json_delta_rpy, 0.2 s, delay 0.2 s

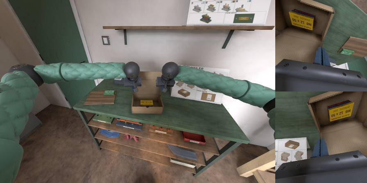R 722 -151 179, 45 0 -89, 1 100 0, 2. L 715 60 179, 45 2 -89, -6 100 -1, 2. Base. Head 3 35. Camera 151 3 561, 81 4 -58, 5 -100 0

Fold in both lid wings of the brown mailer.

{"right": {"position": {"x": -11.5, "y": -1.4, "z": -12.8}, "rotation": {"roll": 0.0, "pitch": -7.8, "yaw": 0.8}, "grip": 0.00}, "left": {"position": {"x": -12.4, "y": 0.5, "z": -12.0}, "rotation": {"roll": 1.1, "pitch": -8.2, "yaw": -1.2}, "grip": 0.00}}
